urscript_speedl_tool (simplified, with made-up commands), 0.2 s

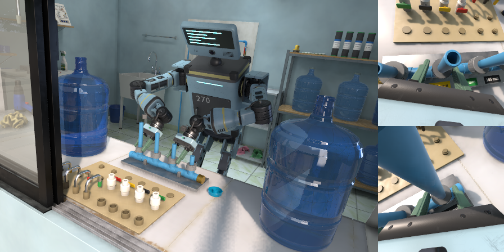R -198 519 1261, -49 74 -45, -68 0 74, 55. L -22 521 1160, -48 75 -46, -69 -1 72, 55. Base. Camera 608, 3 29 96, 100 -10 0

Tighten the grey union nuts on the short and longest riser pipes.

right: speedl(in_tool([0.002, -0.001, 0.003, 1.29, -0.01, -1.45]), a=5)
right: rq_move(128)
left: speedl(in_tool([-0.002, 0.002, 0.001, 1.28, -0.01, -1.43]), a=5)
left: rq_move(127)
set_base([0.000, 0.000, 0.00])
